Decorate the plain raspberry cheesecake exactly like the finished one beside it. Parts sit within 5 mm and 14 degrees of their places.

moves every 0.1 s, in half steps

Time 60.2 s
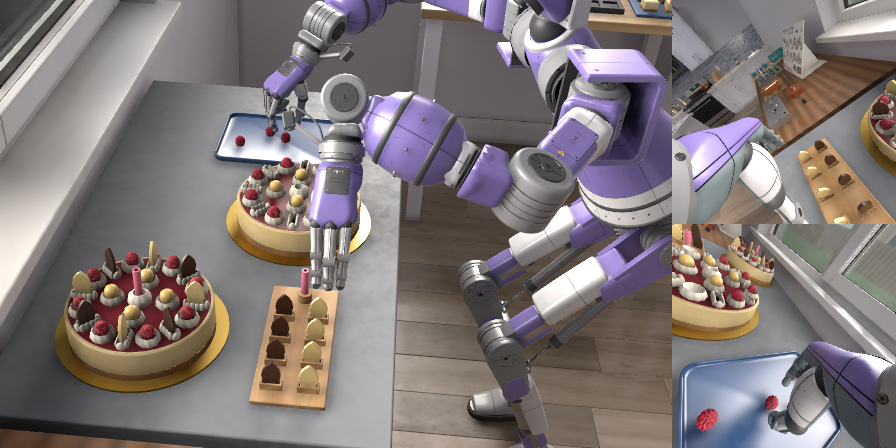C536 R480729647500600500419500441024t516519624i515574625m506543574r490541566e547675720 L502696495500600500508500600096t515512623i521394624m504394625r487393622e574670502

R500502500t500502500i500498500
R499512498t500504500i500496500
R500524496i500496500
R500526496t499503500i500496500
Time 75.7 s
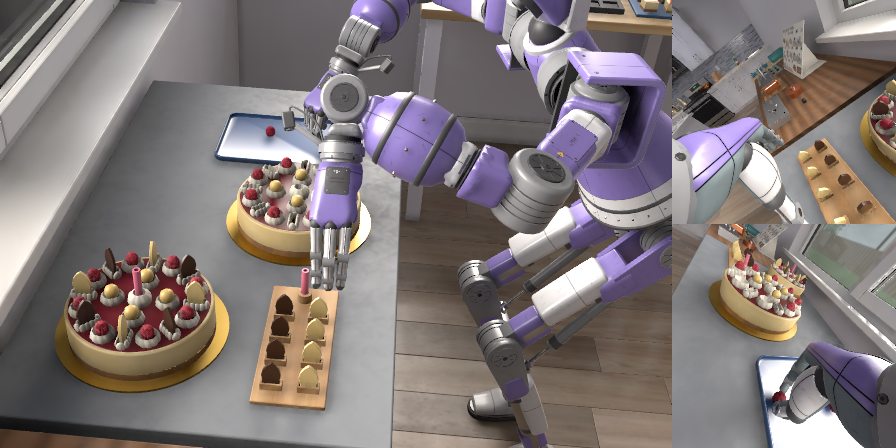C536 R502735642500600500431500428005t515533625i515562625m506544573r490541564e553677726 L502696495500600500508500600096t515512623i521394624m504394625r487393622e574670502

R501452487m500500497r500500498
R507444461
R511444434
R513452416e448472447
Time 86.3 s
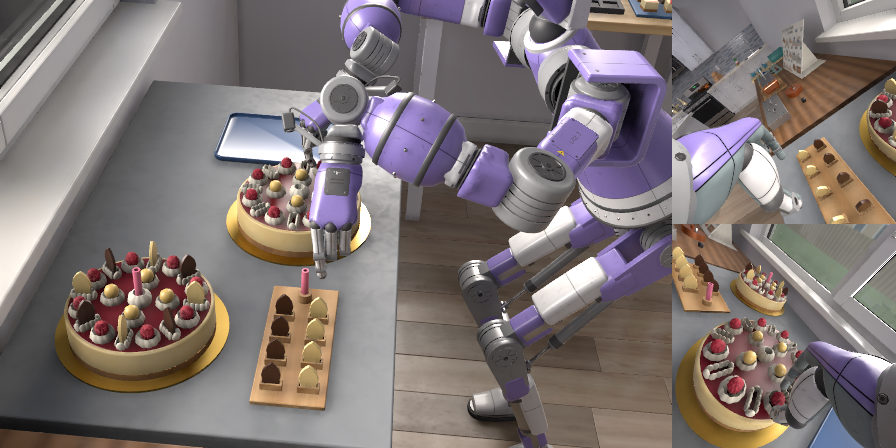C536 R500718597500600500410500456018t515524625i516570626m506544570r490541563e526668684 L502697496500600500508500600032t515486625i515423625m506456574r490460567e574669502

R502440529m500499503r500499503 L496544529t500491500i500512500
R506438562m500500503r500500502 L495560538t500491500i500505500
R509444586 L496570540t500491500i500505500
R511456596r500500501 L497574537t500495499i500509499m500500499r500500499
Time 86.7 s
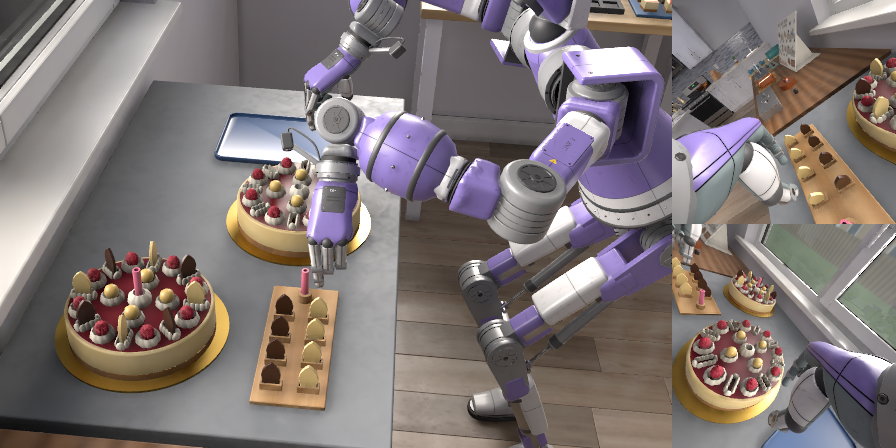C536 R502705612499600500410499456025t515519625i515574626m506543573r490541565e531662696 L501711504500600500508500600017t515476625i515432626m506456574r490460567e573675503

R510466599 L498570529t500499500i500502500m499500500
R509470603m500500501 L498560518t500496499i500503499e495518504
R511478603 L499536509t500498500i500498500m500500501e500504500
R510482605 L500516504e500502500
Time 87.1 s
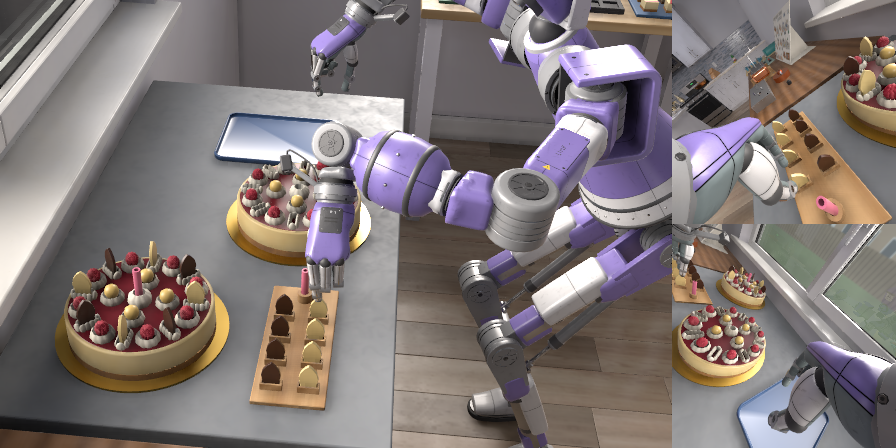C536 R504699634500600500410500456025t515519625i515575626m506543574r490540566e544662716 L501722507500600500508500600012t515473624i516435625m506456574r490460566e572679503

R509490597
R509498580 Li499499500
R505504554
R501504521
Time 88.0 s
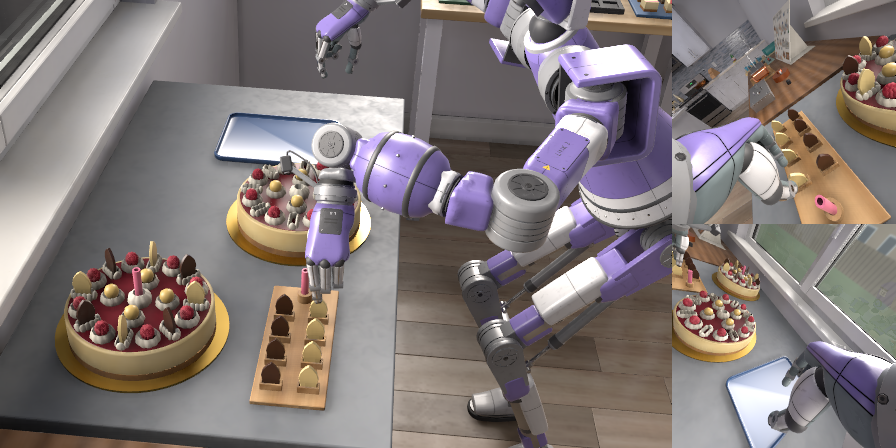C536 R506698650500600500410500456025t515519625i515575626m506543574r490540566e557665729 L501723507500600500508500600011t515472624i515435625m506456575r490460566e572680503

L501530497
L502526499t500496500i500504500
L500518500t500496500i500504500
L500510500t500496500i500504500
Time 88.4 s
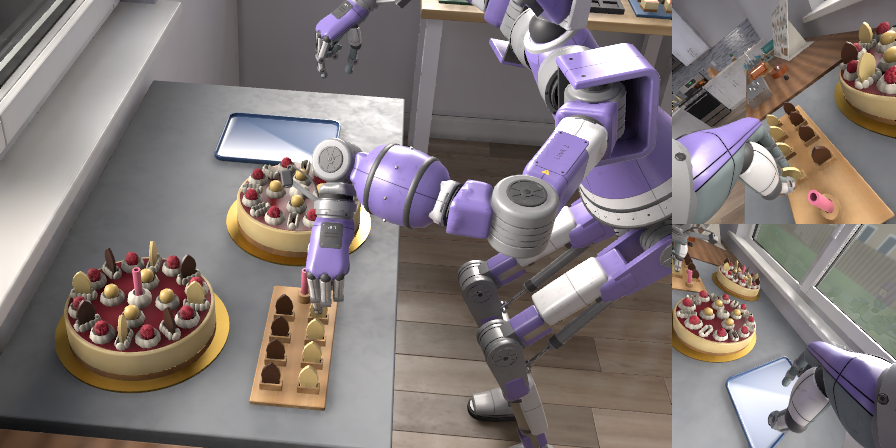C536 R506698650500600500410500456025t515519625i515575626m506543574r490540566e557665729 L501729507500600500508500600003t515466624i516440625m506456575r490460566e573682503

L500504500t500496500i500504500
Lt500496500i500504500
Lt500496500i500505500
Lt500496500i500505500
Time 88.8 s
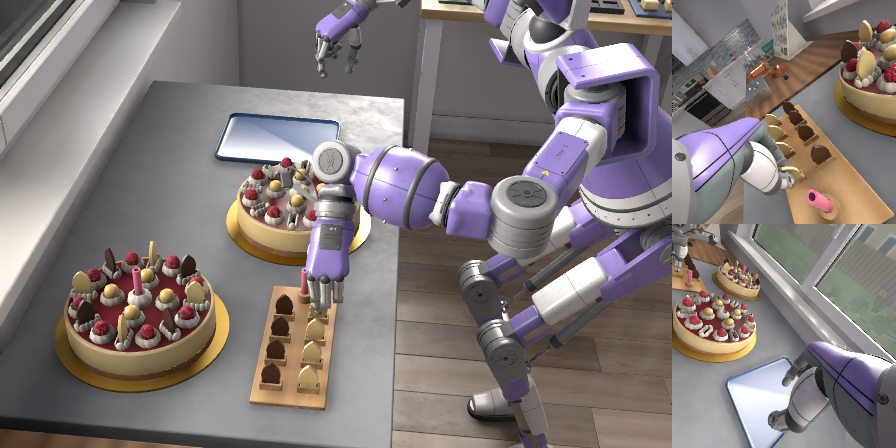C536 R506698649500600500410500456025t515519625i515575626m506543574r490540566e557665729 L501729507500600500508500600000t515462625i516444626m506456575r490460566e573682503

Lt500498499i500502499
L500498500t501495498i501505498m500500497r500500498
L500482500r500500497
L499460503t501494498i501506498m500500497r500500497
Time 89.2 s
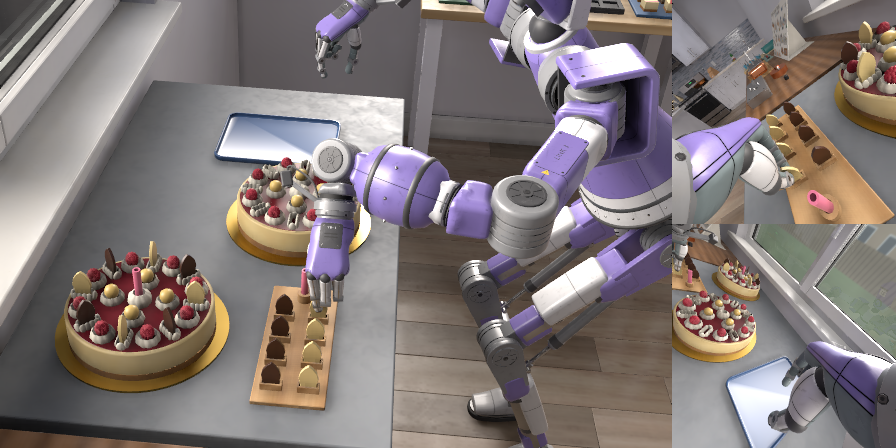C536 R506698649500600500410500456025t515519625i515575626m506543574r490540566e557665729 L501727507500600500508500600000t515461624i516445626m506456572r490460564e573682503

L499436515500510500500m500500497r500500497
L497420531500524500500m500500497r500499498
L494426552500532500500e493468503
L492442569500534500500m500500498r500499499e488470507
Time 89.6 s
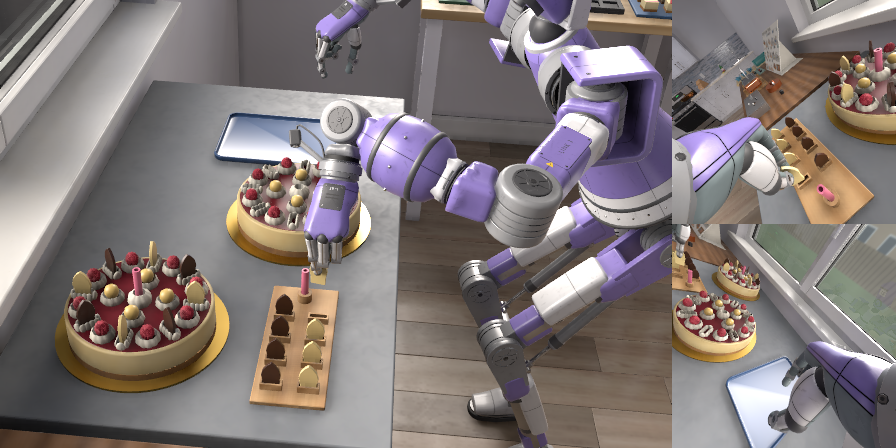C536 R506698649500600500410500456025t515519625i515575626m506543574r490540566e557665729 L500712514500600500523500597000t515461624i516445625m506456569r490459561e572676503

L491458578500536500500e483468511
L491468583500538500500e480472514
L490474585500538500500e480476514
Re503494501 L490480585502538499500e479472517
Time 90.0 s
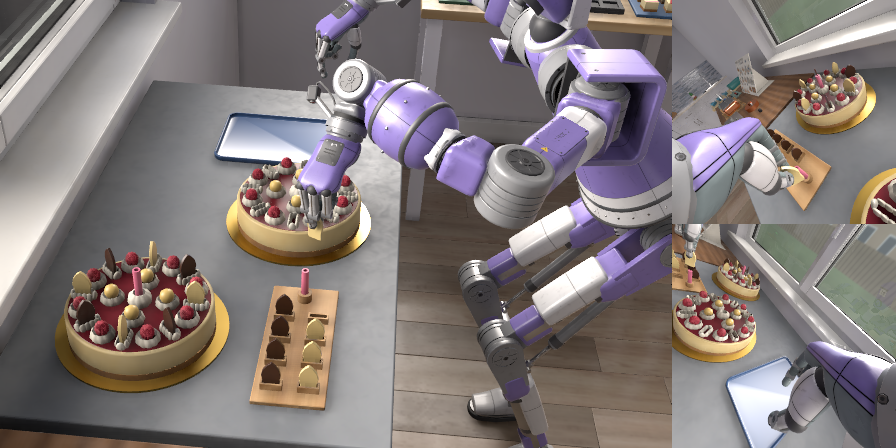C536 R506698649500600500410500456025t515519625i515575626m506543574r490540566e557665729 L498704532500600499549501587000t515461624i516445625m506456568r490458560e568670506

L491486585502536499500e475482520
L491490585502536499500e475488520
L491494585500538500500
L490494585500538500500
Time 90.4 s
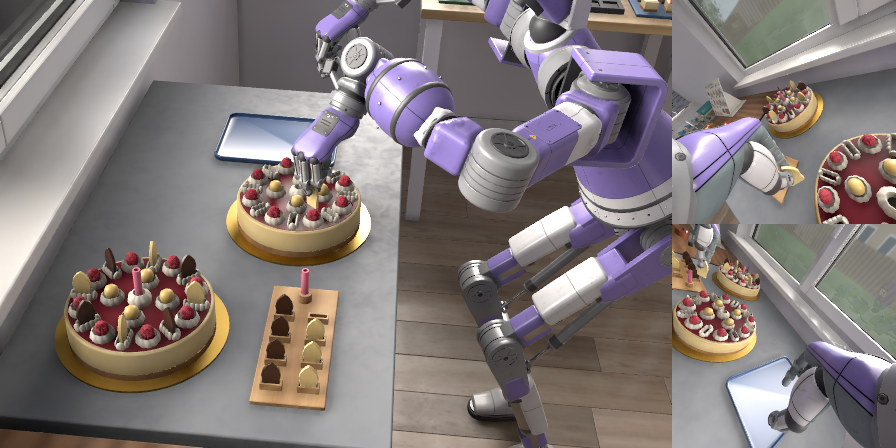C536 R506698649500600500410500456025t515519625i515575626m506543574r490540566e557664729 L496702550500600499572500570000t515461624i516445625m506456568r490458560e562667511

L490498585502536499500
L491502585502536499500
L491504585500536500500e471500530
L491506583501536502500e475496529
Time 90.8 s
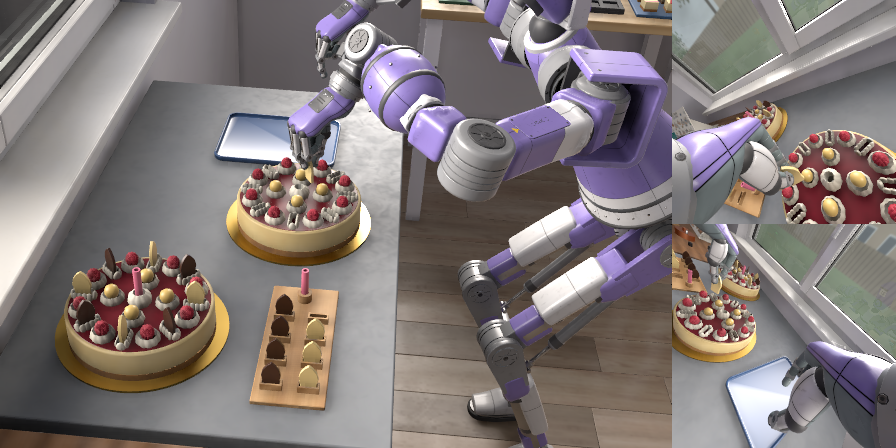C536 R506698649500600500410500456025t515519625i515575626m506543574r490540566e557664729 L494702569500600499588500547000t515461624i516445625m506456568r490458560e555667518

L490508585503538501500
L490512585502538499500
L491516585500538500500
L492520580500536500500
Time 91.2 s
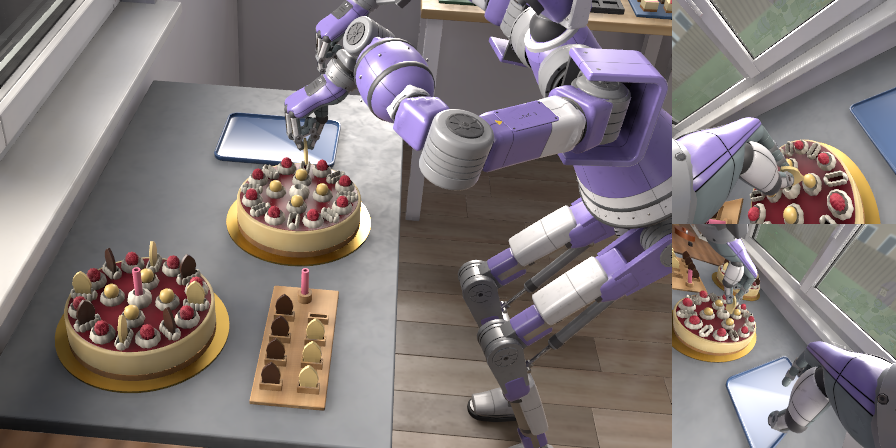C536 R506699649500600500410500456025t515519625i515575626m506543574r490540566e557664729 L492704588500600499598500519000t515461624i516445625m506456568r490458560e549668526

L493528567502530499500
L496532551502524499500
L497520527501514502500
hold
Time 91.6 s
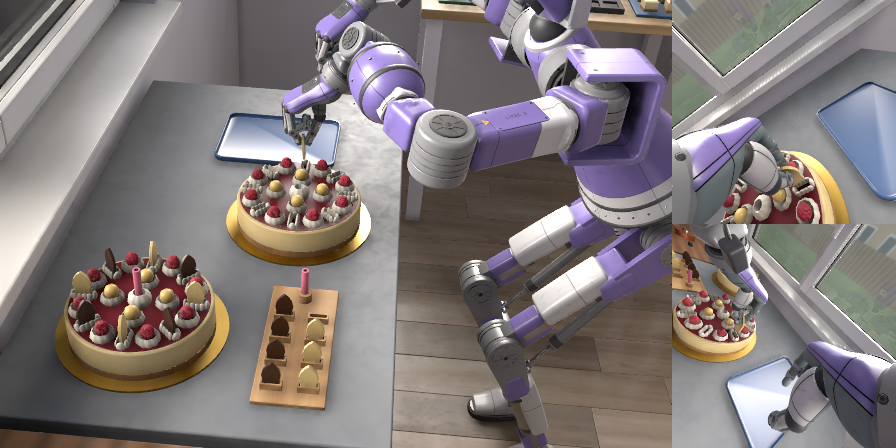C536 R506698650500600500410500456025t515519625i515575626m506543574r490540566e557664729 L491710600500600500600500501000t515461624i516445625m506456568r490458560e545672531

hold
hold
hold
L500502500
L501504497500504500500
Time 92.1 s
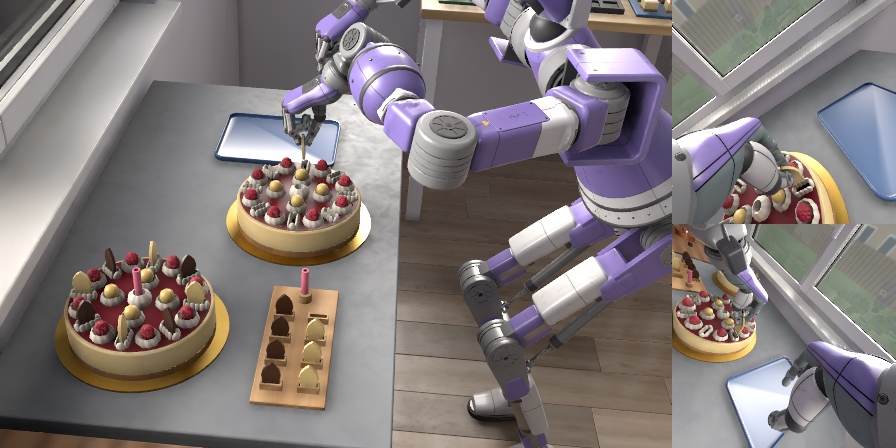C536 R506698649500600500410500456025t515519625i515575626m506543574r490540566e557664729 L491710600500600500600500501000t515461624i516445625m506456568r490458560e546672530

L502508495500508500500
L500510496500508500500
L501512497
L500512500
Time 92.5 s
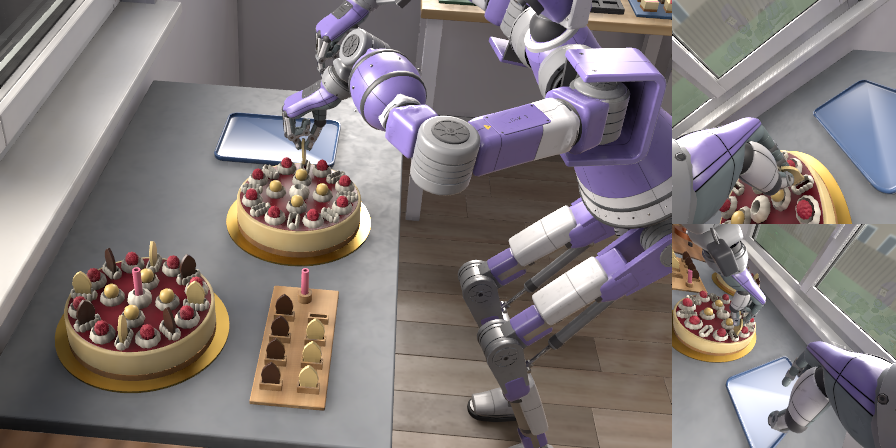C536 R506698649500600500410500456025t515519625i515575626m506543574r490540566e557664729 L491712599500600500600500497000t515461624i516445625m506456568r490458560e547673529

L500510500
L500510500
L502512499
L502512499
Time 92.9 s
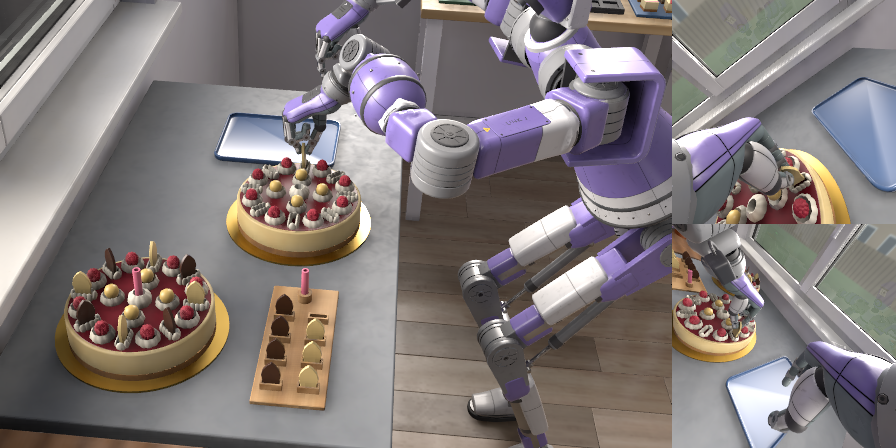C536 R506698650500600500410500456025t515519625i515575626m506543574r490540566e557664729 L492715599500600500600500497000t515461624i516445625m506456568r490458560e547675529

L502510499
L502508499
hold
hold
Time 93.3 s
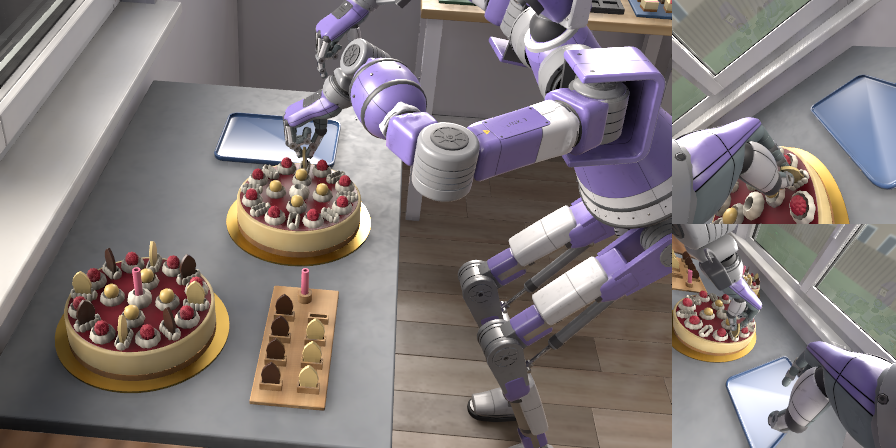C536 R506698649500600500410500456025t515519625i515575626m506543574r490540566e557664729 L492716599500600500600500497000t515461624i516445625m506456568r490458560e547676528

Lt501495499r500500499
L500502500t500498499i500502499
Lt500500499i500499500r500500501
Lt500501500r500500501
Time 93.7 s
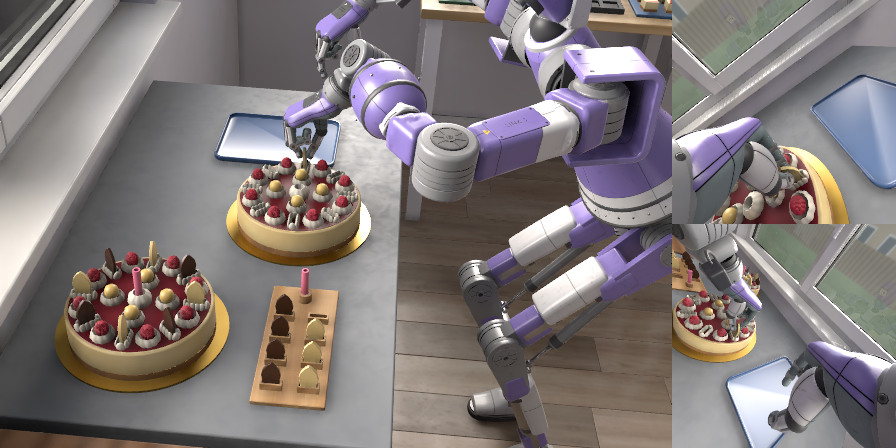C536 R506698649500600500410500456025t515519625i515575626m506543574r490540566e557664729 L492717599500600500600500497000t515462624i516444626m506456568r490458560e547676528

Lt500502500i500498500
L500496500t500502500i500498500
L499472498500498500500t500504500i499496500
L498450490500494500500t500509500i499490500m500500502r500501502
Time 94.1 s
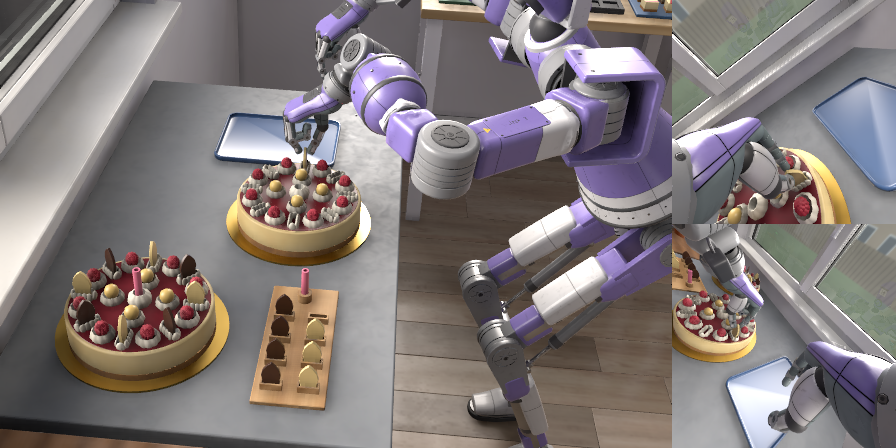C536 R506698649500600500410500456025t515519625i515575626m506543574r490540566e557664729 L492712598500600500600500498002t515466624i516441625m506456568r490459561e547675528

L499456464500482500500r500501504
L497476437500468500500t500506500m500499503r500501504
L496488422500462500500m500500502r500500503
L496496422500464500500m500500502e521492471
